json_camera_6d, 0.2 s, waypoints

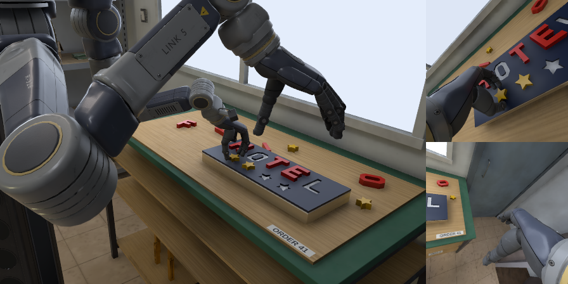R 133 -24 576, 6 89 45, 100 -4 -6, 96, tips 15 -12 123, 21 106 124, 4 106 125, -13 107 122, -28 104 102. L 68 36 1113, 0 92 40, -79 24 -56, 38, tips 15 -17 124, 25 -70 125, 6 -71 125, -10 -42 58, -22 -40 53. Base. Camera 533, 1 -92 -39
{"right": {"position": [0.133, -0.024, 0.576], "rotation": [0.033, -0.456, 0.890, 0.998, -0.038, -0.057], "gripper": 0.096, "thumb": [0.015, -0.012, 0.123], "index": [0.021, 0.106, 0.124], "middle": [0.004, 0.106, 0.125], "ring": [-0.013, 0.107, 0.122], "little": [-0.028, 0.104, 0.102]}, "left": {"position": [0.068, 0.036, 1.113], "rotation": [0.609, 0.321, -0.725, -0.793, 0.241, -0.559], "gripper": 0.038, "thumb": [0.015, -0.017, 0.124], "index": [0.025, -0.070, 0.125], "middle": [0.006, -0.071, 0.125], "ring": [-0.010, -0.042, 0.058], "little": [-0.022, -0.040, 0.053]}, "base": [0.000, 0.000, 0.000]}

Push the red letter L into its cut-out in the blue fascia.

{"right": {"position": [0.133, -0.024, 0.576], "rotation": [0.033, -0.455, 0.890, 0.998, -0.039, -0.057], "gripper": 0.096, "thumb": [0.015, -0.012, 0.123], "index": [0.021, 0.106, 0.124], "middle": [0.004, 0.106, 0.125], "ring": [-0.013, 0.107, 0.122], "little": [-0.028, 0.104, 0.102]}, "left": {"position": [0.068, 0.025, 1.112], "rotation": [0.609, 0.321, -0.726, -0.793, 0.241, -0.559], "gripper": 0.036, "thumb": [0.015, -0.022, 0.124], "index": [0.024, -0.071, 0.125], "middle": [0.006, -0.073, 0.125], "ring": [-0.010, -0.042, 0.062], "little": [-0.022, -0.039, 0.056]}, "base": [0.000, 0.000, 0.000]}
